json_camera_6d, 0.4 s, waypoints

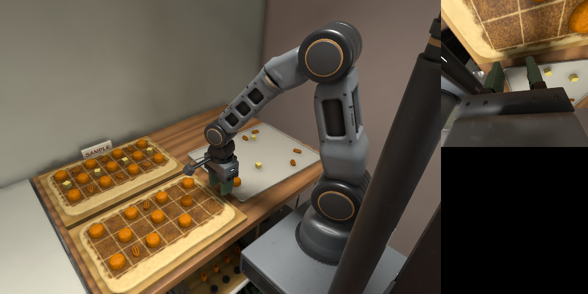R 1 114 890, -1 83 55, -63 -43 64, 43. Base. Camera 670, 1 -83 -56
{"arm": {"position": [0.001, 0.114, 0.890], "rotation": [-0.775, 0.345, -0.529, -0.631, -0.434, 0.643], "gripper": 0.043}, "base": [0.000, 0.000, 0.000]}

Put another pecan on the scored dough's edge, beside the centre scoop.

{"arm": {"position": [0.113, 0.060, 0.981], "rotation": [-0.716, 0.386, -0.582, -0.699, -0.400, 0.593], "gripper": 0.043}, "base": [0.000, 0.000, 0.000]}
